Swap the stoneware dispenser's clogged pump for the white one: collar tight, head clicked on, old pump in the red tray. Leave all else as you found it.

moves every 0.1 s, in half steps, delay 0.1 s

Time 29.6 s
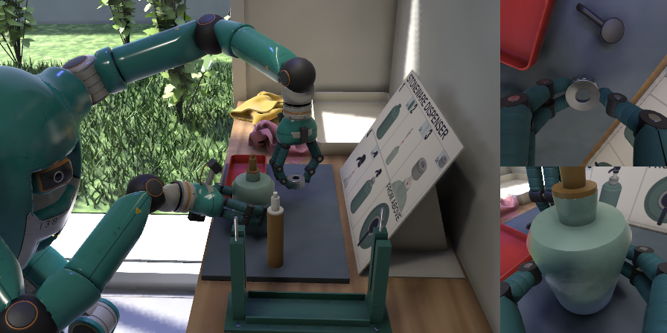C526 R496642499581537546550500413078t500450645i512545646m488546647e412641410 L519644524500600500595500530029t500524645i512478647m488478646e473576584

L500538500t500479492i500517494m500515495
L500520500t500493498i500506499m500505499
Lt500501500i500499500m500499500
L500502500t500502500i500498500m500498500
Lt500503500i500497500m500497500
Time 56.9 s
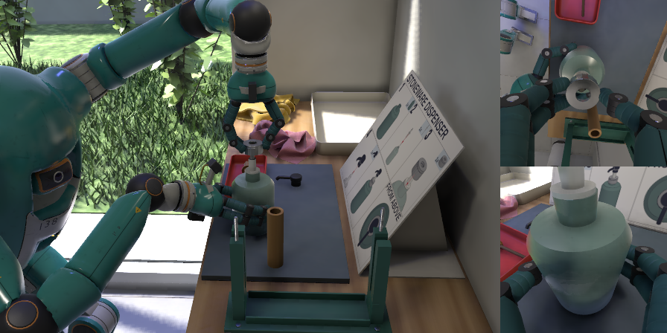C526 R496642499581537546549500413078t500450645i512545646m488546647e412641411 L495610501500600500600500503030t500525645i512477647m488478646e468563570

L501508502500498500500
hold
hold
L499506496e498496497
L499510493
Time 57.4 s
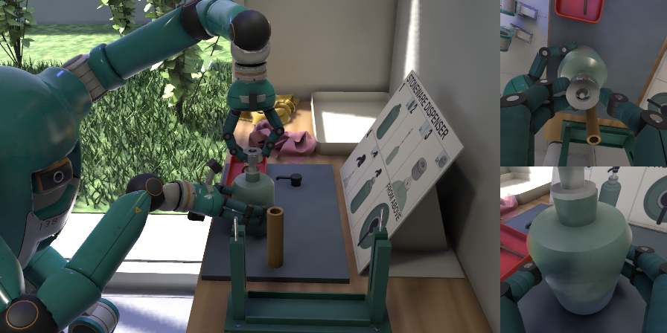C526 R496642499581537545549500413078t500450645i512545646m488546647e412641411 L495614501500600500600500505031t500525645i512477647m488478646e469564571

L498514494
L500516497
L500522500
L501526502
L501522502
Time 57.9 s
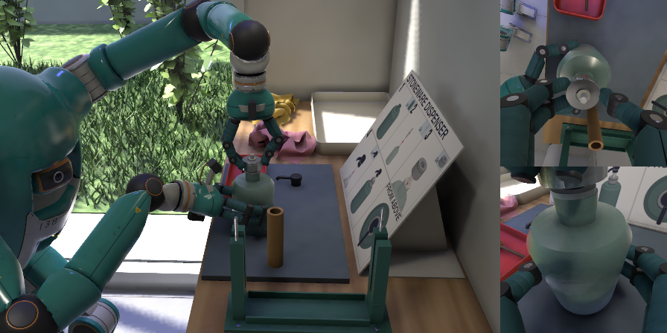C526 R496642499581537545549500413078t500450645i512545646m488546647e412641411 L495618500500600500600500505031t500525645i512477647m488478646e469565570

L500516500
hold
L500504500
Lt500486496i500512497m500509498
Lt500484495i500514496m500510497
L500504500500506500500t500479493i500517495m500514496
L500504500500542500500t500474490i500521493m500518494
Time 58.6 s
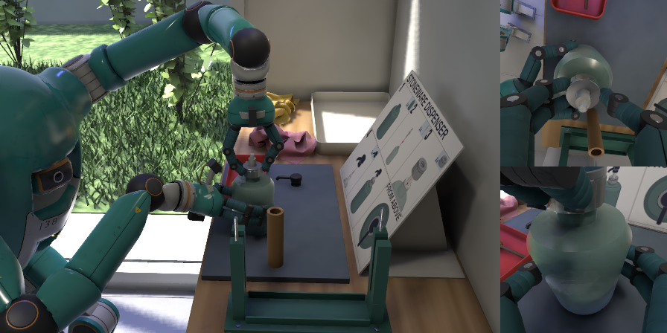C526 R496642499581537546549500413078t500450645i512545646m488546647e412641411 L495621500500600500600500505031t500525645i512477647m488478646e470566571

L497504500500580500500t500474489i500522492
L497504500500598500500t500474489m500518494
L497504500502604499500
L497504500502604499500e503508500
L497504500502604499500
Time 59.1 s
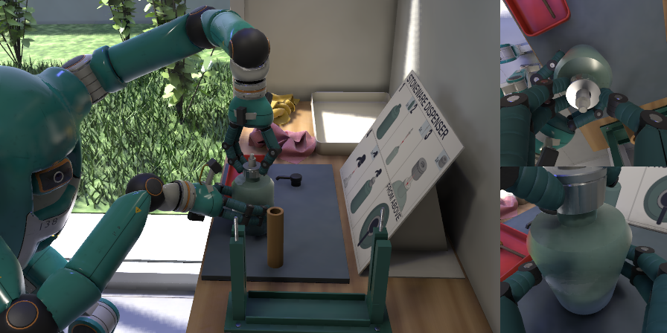C526 R496642499581537546549500413078t500450645i512545646m488546647e412641411 L495621500500600500581500442029t500524645i512477646m488479646e471570571

L497504500500602500500
L497504500500604500500
L496504501500604500500
L496504501502602499500
L496504501502602499500
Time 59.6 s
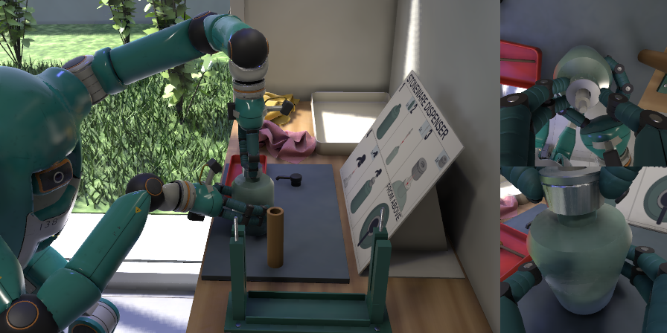C526 R496642499581537545549500413078t500450645i512545646m488546647e412641411 L494621500500600499500499400029t500524645i512477647m488479646e472573572

L496504501500604500500e504508499
L498504501500606500500
L498504501502604499500
L498504501502604499500
L498504501503604500500
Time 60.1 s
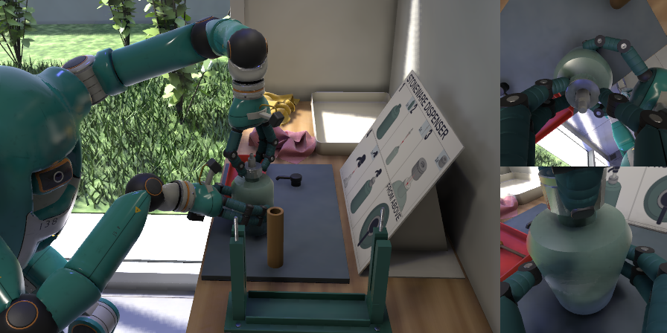C526 R496642499581537545549500413078t500450645i512545646m488546647e412641411 L494621500501600499419500442029t500524645i512477647m488478646e473576572

L498504501503602500500
L498504501500602500500e503506500
L500504500500604500500
L500504500502604499500t500481493i500518494m500515495
L500504500503604500500t500493499i500506499m500505499
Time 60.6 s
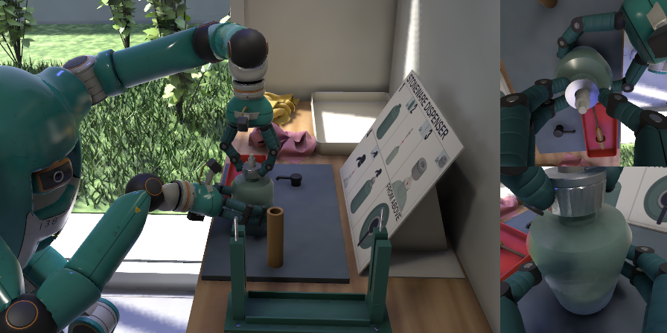C526 R496642499581537546549500413078t500450645i512545646m488546647e412641411 L495621500500600499405501532029t500523644i512476647m488478646e474578572

L500504500503598500500t500501500i500499500m500499500
L500504500500562500500t500502500i500498500m500498500
L499504498500516500500t500503500i500497500m500497500
L499502498500462500500t500504500i500497500m500497500
L499500498500418500500t500506500i500495500m500495500e497490500
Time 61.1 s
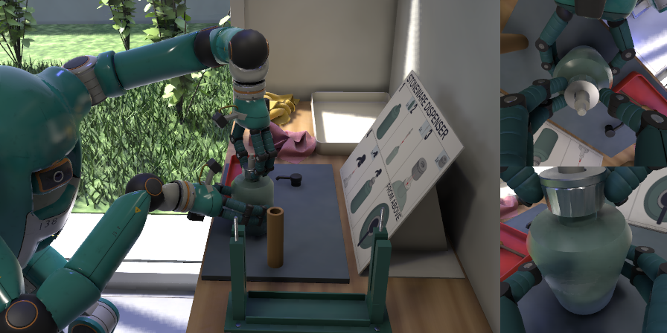C526 R496642499581537546549500413078t500450645i512545646m488546647e412641411 L495622501500600499443501582035t500526645i512474647m488474647e475580572

L500500500498398501500t500504501i500497500m500495500
L500500500498394501500m500497500
L500500500498394501500e497488500
L502500499498392501500
L502500499498394501500
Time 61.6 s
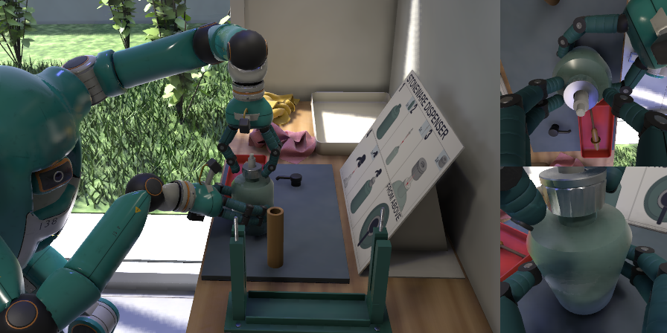C526 R496642499581537546549500413078t500450645i512545646m488546647e412641411 L494622500500600500400500507044t500531646i512470647m488469647e474578572

L502500499498394501500t500501500
L502500499500394503500e494484502
L502500499500394503500
L500500500500394500500
L503502500500394500500
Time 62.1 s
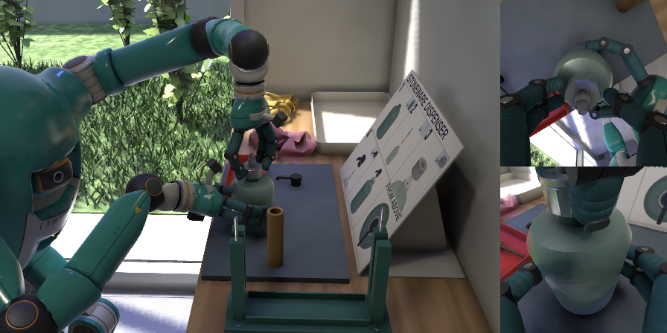C526 R496642499581537546549500413078t500450645i512545646m488546647e412641411 L494622500499600499439499421045t500532646i512470647m488469647e473575572

L503500500498394501500
L501500502498394501500
L500500500498394501500e494482499
L502500499498394501500
L500500500500392503500
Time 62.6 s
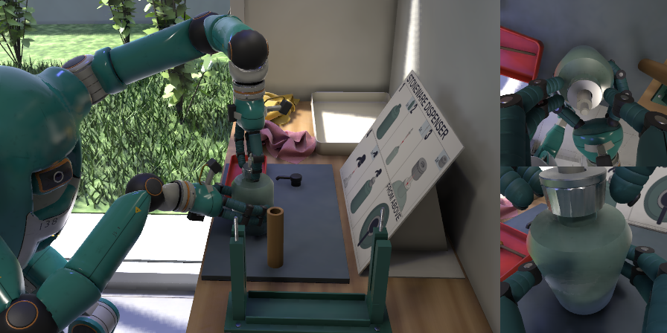C526 R496642499581537546549500413078t500450645i512545646m488546647e412641411 L494622500500600499533499405045t500532646i512470647m488469647e472572572

L501500502500392503500
L503500500500394500500
L501502502500394500500e493482498
L500500500500394503500
L500500500498394501500
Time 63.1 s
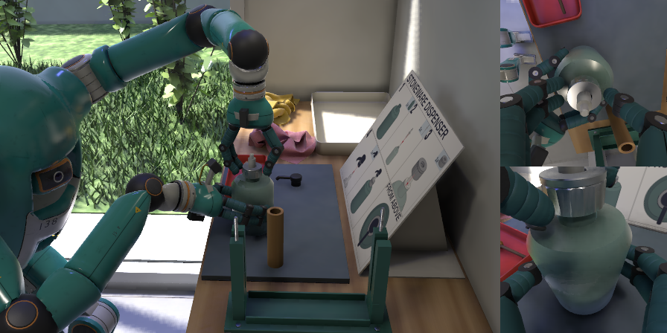C526 R496642499581537546549500413078t500450645i512545646m488546647e412641411 L494622500500600500597500477045t500532646i512470647m488469647e470568572

L502500499498394501500
L502500499498394501500t500495500i500505500m500504500
L500500500500394503500t500494500i500506500m500505500e489480496
L500500500500394503500m500505500
L501500502498394501500t500494500i500506500m500505500
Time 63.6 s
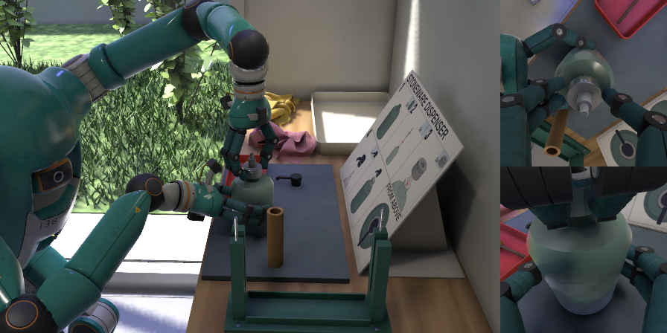C526 R496642499581537546549500413078t500450645i512545646m488546647e412641411 L494622500500600499573500568039t500529646i512473647m488472647e468564571

L501500502500402500500t500500499i500506500m500505500
L502500499500438500500i500506500m500505500
Lt500493498i500504498m500504499
Lt500481494i500510496m500511496
Lt500472489i500517493m500517493
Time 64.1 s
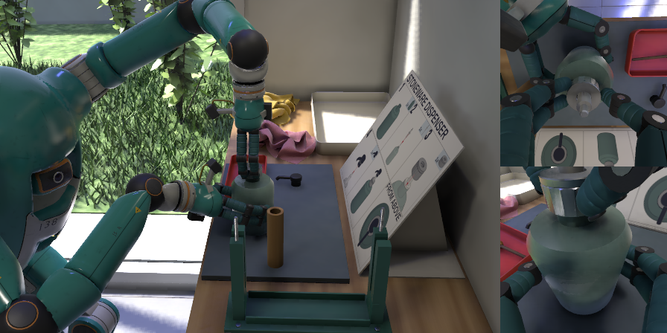C526 R496642499581537546549500413078t500450645i512545646m488546647e412641411 L494622500500600500514500599033t500527645i512479647m488476647e467561571

L501500502500508500500t500472488i500520492m500520492
L502500499500544500500t500473489
L502500499500582500500
L500500500500602500500m500520493
L499500498502606499500e506510501
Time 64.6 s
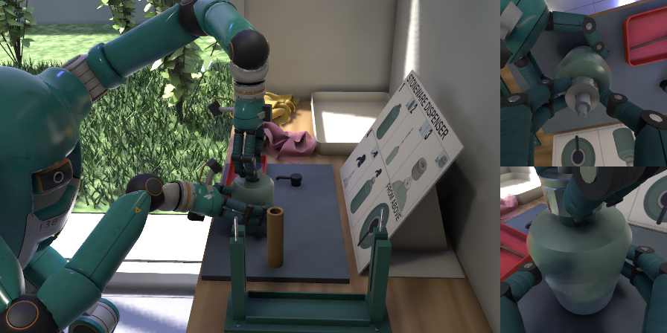C526 R496642499581537545549500413078t500450645i512545646m488546647e412641411 L494622500500600499544500590029t500524645i512478646m488477646e468563571

L499500498502608499500
L499500498502608499500
L499500498500606500500
L499500498500606500500
L496500498502606499500
